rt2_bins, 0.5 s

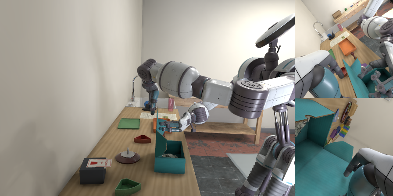R 689 87 214, 99 -12 -10, 12 99 0, 37, tips 22 19 153, 21 97 154, 8 55 93. L 745 95 310, 0 0 -100, 12 99 0, 37, tips 22 -19 154, 22 -97 154, 9 -55 93. Base. Camera 829 1201 598, -5 -98 -20, -100 4 3

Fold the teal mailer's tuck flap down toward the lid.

0 128 128 128 128 128 128 176 128 128 128 128 128 128 128 128 128 128 128 128 128 129 128 176 128 128 128 128 128 128 128 128 128 128 128 128
